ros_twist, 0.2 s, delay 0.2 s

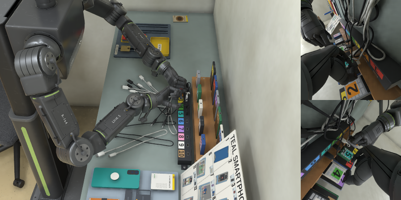R 517 10 105, 98 -12 -14, 12 99 0, 13, tips 14 21 91, 14 58 91, 5 37 63, -9 34 55, -18 32 50. L 537 132 70, 92 5 -38, -6 100 0, 4, tips 15 -28 91, 15 -50 92, 5 -38 53, -9 -36 47, -18 -35 43. Base. Camera 492 -991 1109, -7 70 -71, 99 11 0

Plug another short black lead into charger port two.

right_twist: {linear: {x: -0.001, y: -0.002, z: 0.002}, angular: {x: 0.00, y: 0.00, z: 0.00}}
right_gripper: {position: 0.013}
right_thumb: {thumb_x: 0.000, thumb_y: 0.000, thumb_z: 0.000}
right_index: {index_x: 0.000, index_y: 0.000, index_z: 0.000}
right_middle: {middle_x: 0.000, middle_y: 0.000, middle_z: 0.000}
right_ring: {ring_x: 0.000, ring_y: 0.000, ring_z: 0.000}
right_little: {little_x: 0.000, little_y: 0.000, little_z: 0.000}
left_twist: {linear: {x: 0.000, y: 0.000, z: 0.000}, angular: {x: 0.00, y: 0.00, z: 0.00}}
left_gripper: {position: 0.000}
left_thumb: {thumb_x: 0.000, thumb_y: 0.000, thumb_z: 0.000}
left_index: {index_x: 0.000, index_y: 0.000, index_z: 0.000}
left_middle: {middle_x: 0.000, middle_y: 0.000, middle_z: 0.000}
left_ring: {ring_x: 0.000, ring_y: 0.000, ring_z: 0.000}
left_little: {little_x: 0.000, little_y: 0.000, little_z: 0.000}
cmd_vel: {linear: {x: 0.000, y: 0.000}, angular: {z: 0.00}}
